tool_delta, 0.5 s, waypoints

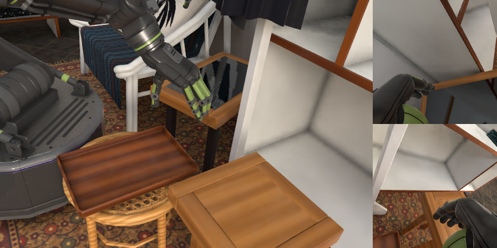R 9 355 554, 1 100 0, 97 -1 -22, 83, tips 15 -2 124, 21 94 125, 4 97 125, -13 97 122, -28 98 106. L 76 276 1000, 0 100 0, -97 0 24, 96, tips 15 12 123, 21 -106 124, 4 -106 125, -13 -107 122, -28 -104 102. Camera 832, 4 59 81, 100 -7 0

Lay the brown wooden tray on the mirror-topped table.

R479455526494503486457t500523500i500477500m500477500r500477500l501481504 L500500500500500500500
